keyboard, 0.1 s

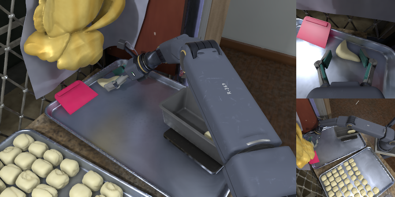R -101 578 753, -77 62 17, 21 0 98, 79. Camera 600, 3 66 75, 100 -5 0

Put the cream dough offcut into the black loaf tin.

> x40
